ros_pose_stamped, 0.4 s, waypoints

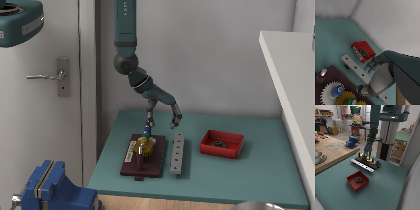R 540 72 103, 1 2 -100, 100 9 2, 46, tips 15 16 124, 21 77 125, 4 77 125. Camera 639 -1455 775, -7 93 -37, 100 9 3
pose: {position: {x: 0.5403, y: 0.0716, z: 0.1028}, orientation: {x: -0.675, y: -0.738, z: -0.012, w: 0.002}}
gripper: {position: 0.0464}
thumb: {thumb_x: 0.0151, thumb_y: 0.0158, thumb_z: 0.1243}
index: {index_x: 0.0214, index_y: 0.0773, index_z: 0.1255}
middle: {middle_x: 0.0043, middle_y: 0.0771, middle_z: 0.1252}

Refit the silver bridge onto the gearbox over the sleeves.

pose: {position: {x: 0.5933, y: 0.0359, z: 0.0654}, orientation: {x: -0.708, y: -0.706, z: -0.022, w: 0.001}}
gripper: {position: 0.0468}
thumb: {thumb_x: 0.0154, thumb_y: 0.0149, thumb_z: 0.1243}
index: {index_x: 0.0213, index_y: 0.0783, index_z: 0.1253}
middle: {middle_x: 0.0044, middle_y: 0.0778, middle_z: 0.1251}
